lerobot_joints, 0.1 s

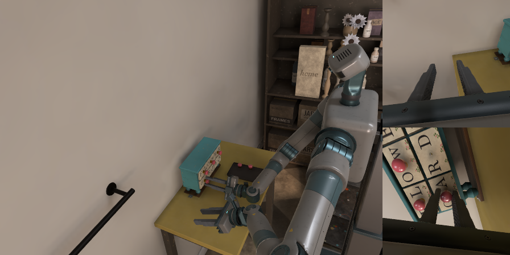R joints 32 2 -83 76 -61 -75 39, 658 92 85, 100 1 0, 0 47 -88, 26. L joints 22 88 -64 139 -21 -52 -78, 512 429 230, 90 0 -43, 0 -100 0, 48. Torso joints 870. Base. Camera 54 1116 1199, 46 -71 -53, -87 -48 -11
{"right_j1.pos": 31.6, "right_j2.pos": 2.1, "right_j3.pos": -82.8, "right_j4.pos": 75.8, "right_j5.pos": -60.7, "right_j6.pos": -75.2, "right_j7.pos": 38.8, "right_grip.pos": 20, "left_j1.pos": 21.8, "left_j2.pos": 88.3, "left_j3.pos": -64.0, "left_j4.pos": 139.3, "left_j5.pos": -21.0, "left_j6.pos": -52.5, "left_j7.pos": -77.7, "left_grip.pos": 38, "t1.pos": 870.4, "forward.pos": 0.0, "left.pos": 0.0, "turn_left.pos": 0.0}

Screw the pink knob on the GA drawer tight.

{"right_j1.pos": 33.9, "right_j2.pos": 2.3, "right_j3.pos": -86.6, "right_j4.pos": 75.5, "right_j5.pos": -58.5, "right_j6.pos": -77.6, "right_j7.pos": 18.4, "right_grip.pos": 29, "left_j1.pos": 21.8, "left_j2.pos": 88.4, "left_j3.pos": -64.0, "left_j4.pos": 139.3, "left_j5.pos": -21.0, "left_j6.pos": -52.5, "left_j7.pos": -77.7, "left_grip.pos": 38, "t1.pos": 870.2, "forward.pos": 0.1, "left.pos": 0.0, "turn_left.pos": 0.0}
